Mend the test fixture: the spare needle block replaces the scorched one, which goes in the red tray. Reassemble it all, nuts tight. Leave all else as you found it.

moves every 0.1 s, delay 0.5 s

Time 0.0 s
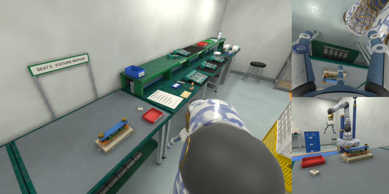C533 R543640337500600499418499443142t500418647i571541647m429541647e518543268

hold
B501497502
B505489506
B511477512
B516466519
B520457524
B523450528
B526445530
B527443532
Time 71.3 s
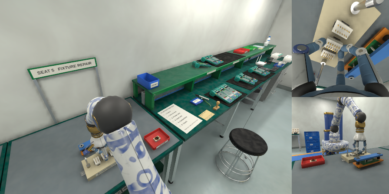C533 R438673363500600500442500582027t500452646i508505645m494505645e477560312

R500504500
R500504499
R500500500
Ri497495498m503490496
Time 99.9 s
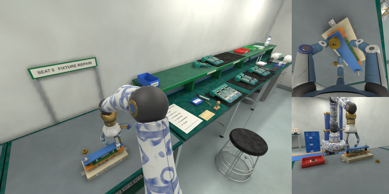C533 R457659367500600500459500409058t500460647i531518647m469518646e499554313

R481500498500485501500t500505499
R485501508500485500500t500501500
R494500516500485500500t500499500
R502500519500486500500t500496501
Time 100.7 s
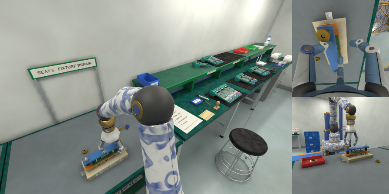C533 R455659359500600500500500400053t500468646i531518647m469518646e501552309

hold
Rt500504499
R503500498
R510500497t500505499
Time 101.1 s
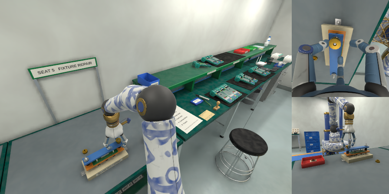C533 R459659366500600500521500402057t500461647i531518647m469518646e504554313

R518500493t500506499
R517500485t500508498
R508500478t500509498
R495500477t500509498
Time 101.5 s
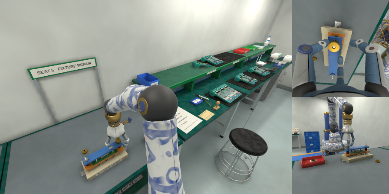C533 R460659367500600500522500402058t500460647i531518647m469518646e505554313

R485500482t500507499
R479500492
R478500502t500499500
R485500513t500496501
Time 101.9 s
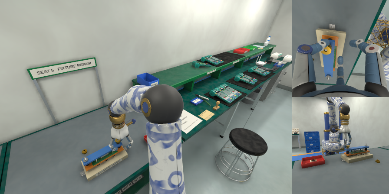C533 R466660363500600500521500402057t500461647i531518647m469518646e506552310

R493500519t500495501
R505500520
R514500517t500493502
R515500510t500494501
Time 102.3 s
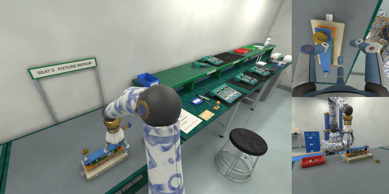C533 R459660358500600500521500402052t500469645i531518647m469518646e505550307

Rt500499500
R503500500t500502500
Rt500503500
R503500499t500505499
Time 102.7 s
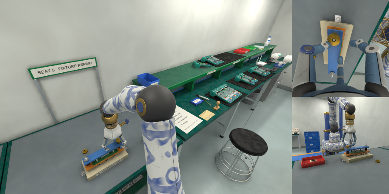C533 R457660365500600500522500402054t500465646i531518647m469518646e504554313

R510500497t500505499
R518500494t500506499
R517500486t500508499
R509500479t500509498
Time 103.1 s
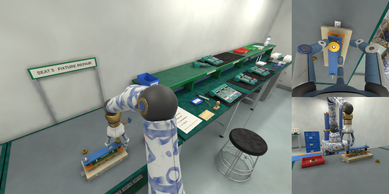C533 R460660367500600500521500402058t500459647i531518647m469518646e505554314

R496500477t500509498
R484500480t500507498
R475500489
R473500499t500499500
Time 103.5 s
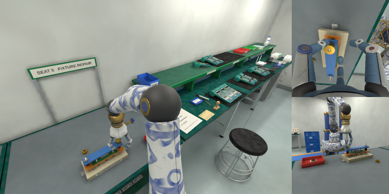C533 R464660365500600500521500402058t500459647i531518647m469518646e506553311

R481500514t500496501
R491500525
R505500527t500497501
R514499523
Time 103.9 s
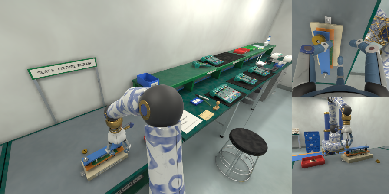C533 R462660357500600500521500402052t500468645i531518647m469518646e506550306

R512499518
R505500514
R501500508
hold
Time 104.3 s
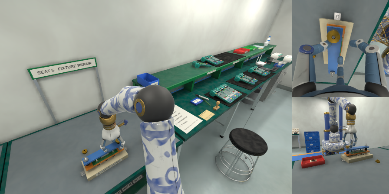C533 R455660364500600500521500402054t500465646i531518647m469518646e502554313

hold
hold
Rt500505500i494497499m504497500
R500499500500501500500t500511500i490494499m509495500
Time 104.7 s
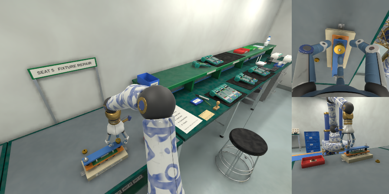C533 R459660371500600500521500402055t500465646i531518647m469518646e504556317

Rt500512500i489494500m510494500
R500500500t500512500i490494500m510494500
Rt500511500i490495500m510494500
R500500500500501500500t500503499i496498499m504498499
Rt500508496i489494494m510494495
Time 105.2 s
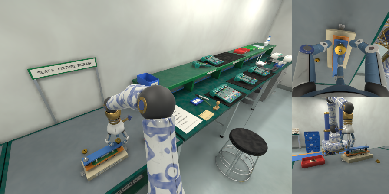C533 R459660372500600500521500402050t500467646i529516647m471517646e504556317

R500500500500502500500t500514492i481489488m518490489
R500500500500503500500t500517491i478487486m520488487
R500499500500506500500t500514494i483489490m516490491
R500499500500516500500t500513494m514490492
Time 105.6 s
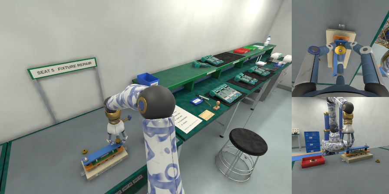C533 R459660372500600500520500402025t500480647i518511647m482510647e504556317

R500499500500529500500
R500499500500542500500
R500499500500551500500t500514493i482489490m515489491
R500499500500555501500t500516492i480488488m518488489
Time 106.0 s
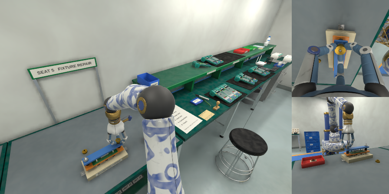C533 R459660372500600500516500401023t500481646i517510646m484510645e504556317

R500499500500556501500t500518491i477487486m520486487
R500499500500557500500t500519490i476486485m521486486
R500499500500556500500
R500499500500556501500
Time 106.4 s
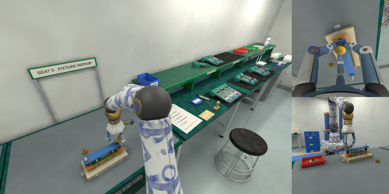C533 R459660372500600500467500406023t500481646i517510646m484510645e502555316

R500499500500556501500
R500499500499556501500
R500499500499556501500
R500499499500556500500
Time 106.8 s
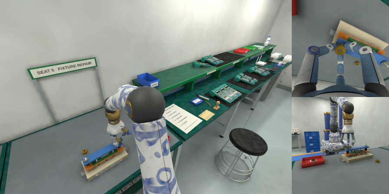C533 R459660372500600500408501461022t500481646i516510646m484510645e497555313

R500499499500556500500
R500499499500557500500i478485485m521485486
R500499500500556501500
R500499499500556501500
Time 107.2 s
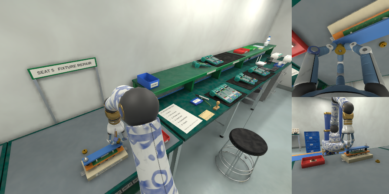C533 R459660372500600500410500543022t500481646i516510646m484510645e493554311

R500499499500556500500
R500499499500557500500
R500499499500556501500
R500499499500556501500
